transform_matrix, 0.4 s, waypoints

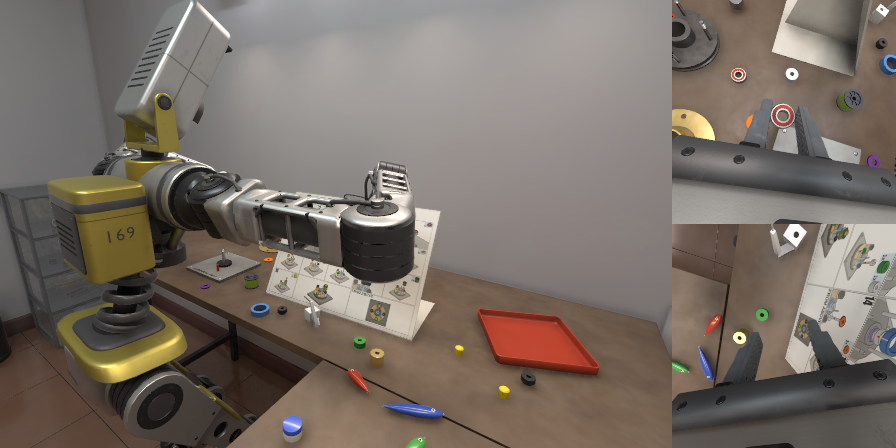R 297 -357 147, -10 14 -98, 83 56 0, 54. L 398 124 113, 14 -66 -74, -98 -20 0, 28. Base. Camera -273 -723 453, 75 60 -28, 63 -78 1
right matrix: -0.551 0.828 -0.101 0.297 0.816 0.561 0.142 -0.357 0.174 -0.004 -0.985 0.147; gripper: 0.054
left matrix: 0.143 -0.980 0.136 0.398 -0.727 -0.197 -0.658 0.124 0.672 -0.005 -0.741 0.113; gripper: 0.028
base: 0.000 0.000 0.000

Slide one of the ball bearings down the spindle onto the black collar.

right matrix: -0.552 0.828 -0.100 0.298 0.816 0.561 0.140 -0.357 0.172 -0.005 -0.985 0.147
left matrix: 0.053 -0.997 0.054 0.322 -0.741 -0.075 -0.667 0.172 0.669 -0.004 -0.743 0.109; gripper: 0.000
